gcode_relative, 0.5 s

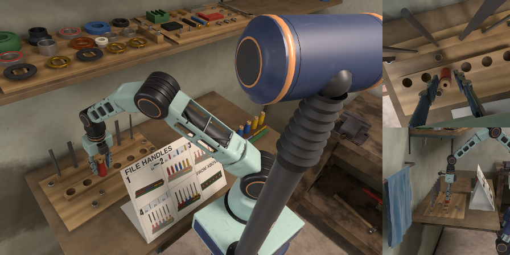R 545 286 80, 6 0 -100, 12 -99 1, 47. Base. Camera -199 480 942, 57 -50 -65, -60 -80 9

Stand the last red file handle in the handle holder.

G91 G1 X2.8 Y0.3 Z-2.2 A0.2 B0.3 C0.0 S0.3
